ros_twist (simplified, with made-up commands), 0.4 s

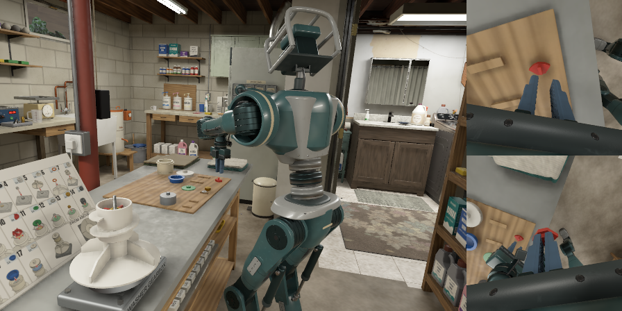R 580 -241 282, 1 0 -100, -41 -91 -1, 5. L 528 -65 74, -1 1 -100, -100 -4 1, 20. Base. Camera -626 915 507, 71 -66 -22, -67 -74 5

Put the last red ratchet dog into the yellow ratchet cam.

right_twist: {linear: {x: 0.000, y: 0.000, z: 0.000}, angular: {x: 0.00, y: 0.00, z: 0.00}}
right_gripper: {position: 0.000}
left_twist: {linear: {x: 0.016, y: -0.005, z: -0.027}, angular: {x: -0.01, y: -0.01, z: 1.08}}
left_gripper: {position: 0.020}
cmd_vel: {linear: {x: 0.000, y: 0.000}, angular: {z: 0.000}}
